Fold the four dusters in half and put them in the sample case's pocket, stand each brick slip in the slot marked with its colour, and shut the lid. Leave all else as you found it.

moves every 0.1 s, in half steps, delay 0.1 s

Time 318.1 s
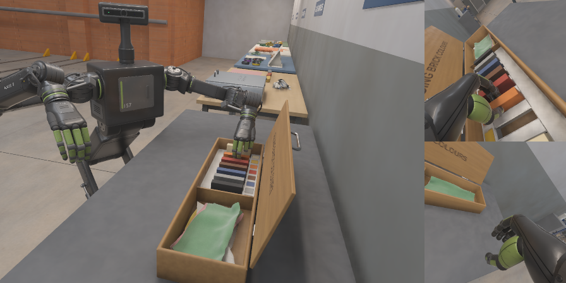C522 R422578422512598488568483429037t515521624i521573626m504573625r487573622l472575610e332566464 L532614506498600498524502597016t515469625i524439625m506439625r490457556l478459551e533582603

hold
Li500498500
Li500501500
L500500503i500501500m500497500
L500498503t500501500
L500496503m500496501
L500490503i500499500
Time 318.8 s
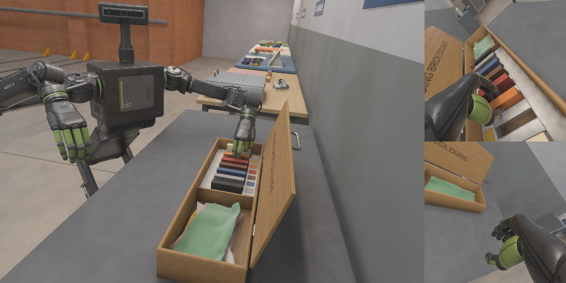C522 R422578422512598488568483429037t515521624i521573626m504573625r487573622l472575610e332566464 L532614507498600498524502597021t515472624i524436625m506436625r490457556l478459551e533582603

L500482503t500501500m500496501
L500474503m499496501
L500464503m499500500
L498466501i500499500m500501500r500501502l500501501
L498480501r500502506l501502505
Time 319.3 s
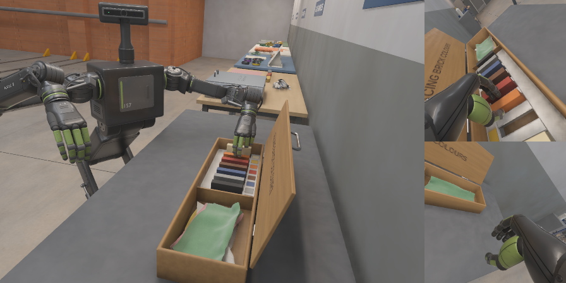C522 R422578422512598488568483429037t515521624i521573626m504573625r487573621l472575610e332566464 L532608507499600498524502597025t515474624i524435625m506432626r490457556l478459551e534580602

Lr500501504l500501504
Lr500503504l501501506
Lr500502504
L501490504l501501504
L500470506500498500500l500500502
